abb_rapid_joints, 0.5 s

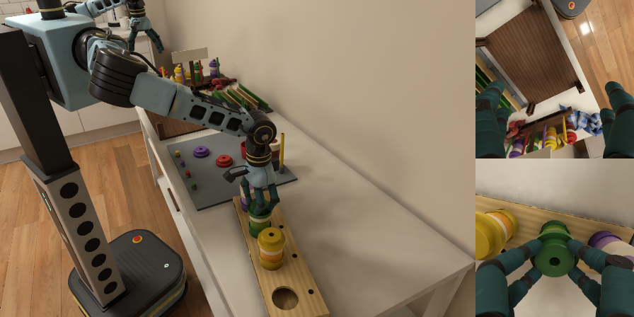R joints 74 120 -105 92 98 -61 -99, 177 -651 140, 0 0 -100, 38 93 0, 27, tips 19 -22 130, 19 21 131, -19 24 131, -19 -23 131. L joints 87 51 -71 111 -88 107 -172, 443 198 347, 4 3 -100, -62 78 0, 112, tips 19 66 131, 19 -66 131, -19 -66 131, -19 66 131. Torso joints 752. Base. Camera -314 -1065 707, 59 59 -55, 68 -73 -5
T_ROB_R: MoveAbsJ [73.9,119.9,-104.8,92.1,97.9,-60.9,-98.6], vmax, fine, tool0;
T_ROB_R: g_MoveTo 27.0;
T_ROB_R: Set_thumb [19.2,-21.8,130.4];
T_ROB_R: Set_index [18.6,21.4,130.6];
T_ROB_R: Set_middle [-18.6,23.6,130.6];
T_ROB_R: Set_ring [-18.6,-23.4,130.6];
T_ROB_L: MoveAbsJ [87.2,50.8,-71.1,110.7,-88.5,106.7,-172.2], vmax, fine, tool0;
T_ROB_L: g_MoveTo 111.7;
T_ROB_L: Set_thumb [18.5,66.1,131.0];
T_ROB_L: Set_index [18.6,-66.1,131.0];
T_ROB_L: Set_middle [-18.6,-66.1,131.0];
T_ROB_L: Set_ring [-18.6,66.2,131.0];
Set_torso [752.3];
Set_base [0.0,0.0,0.0];

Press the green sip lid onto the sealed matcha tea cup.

T_ROB_R: MoveAbsJ [74.0,119.3,-105.9,91.6,98.0,-59.9,-98.7], vmax, fine, tool0;
T_ROB_R: g_MoveTo 37.3;
T_ROB_R: Set_thumb [19.5,-26.5,130.7];
T_ROB_R: Set_index [18.6,26.4,131.1];
T_ROB_R: Set_middle [-18.6,29.9,131.0];
T_ROB_R: Set_ring [-18.6,-28.1,131.0];
T_ROB_L: MoveAbsJ [87.2,50.8,-71.1,110.7,-88.5,106.6,-172.1], vmax, fine, tool0;
Set_base [0.0,-0.1,0.0];
